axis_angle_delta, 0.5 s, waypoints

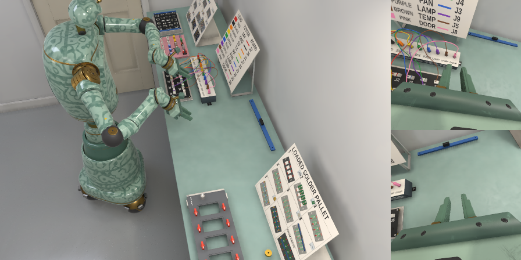R 508 -329 164, 67 -1 -74, 0 -100 2, 26. L 545 -59 207, 72 1 -70, 1 -100 -1, 22. Base. Camera 373 -1626 1448, 8 68 -73, 98 -17 -5

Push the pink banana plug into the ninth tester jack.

right position: 0.0 0.0 0.0
left position: -4.1 1.2 0.4; rotation: 0.35 0.76 0.55 0.2
base: 0.0 0.0 0.0
